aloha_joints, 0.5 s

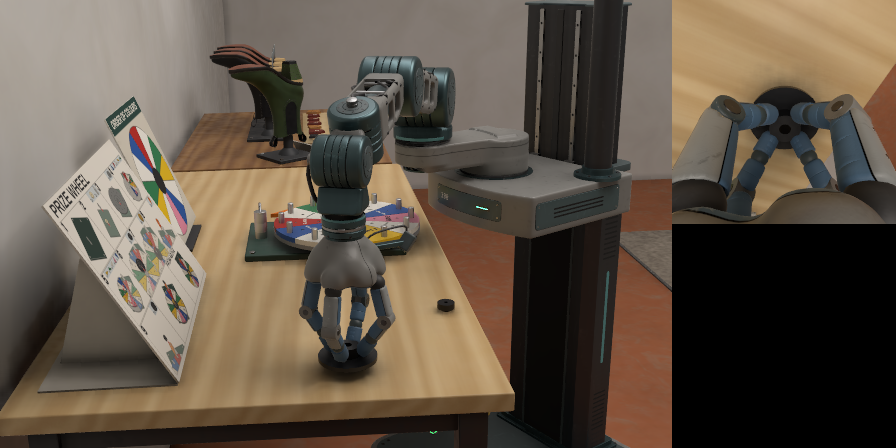R joints 9 -49 70 39 0 71 5, 640 321 40, 0 0 -100, 82 58 0, 27, tips 0 -22 157, 23 0 157, 0 24 157, -23 0 157. Torso joints 588. Base. Camera 1230 1215 552, -52 -80 -30, -83 55 -3
[0.155, -0.847, 1.214, 0.678, -0.007, 1.248, 0.086, 0.17, 0.000, -0.022, 0.157, 0.023, 0.000, 0.157, 0.000, 0.024, 0.157, -0.023, 0.000, 0.157, 0.588, 0.000, 0.000, 0.000]

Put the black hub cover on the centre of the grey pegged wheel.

[0.616, -1.324, 0.951, 1.030, 0.002, 1.157, 0.108, 0.08, 0.000, -0.014, 0.153, 0.011, 0.000, 0.152, 0.000, 0.011, 0.152, -0.011, 0.000, 0.152, 0.587, 0.000, 0.000, 0.000]
